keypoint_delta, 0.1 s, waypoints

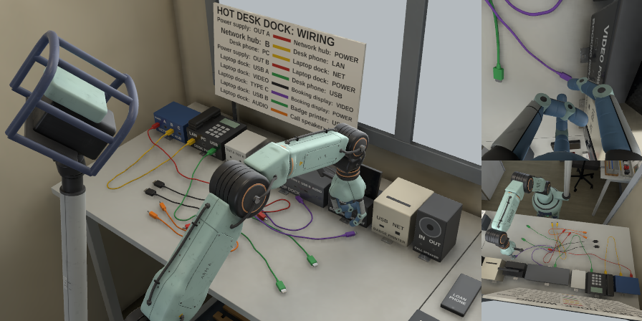R 212 1113 1268, 2 100 0, 97 -2 23, 28, tips 0 28 102, 16 10 147, -16 10 147. Base. Camera 1179, -4 58 81, 100 7 0

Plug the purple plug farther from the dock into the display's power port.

R500500500506501500497500499t500500498i499500500m500500500 B500500500
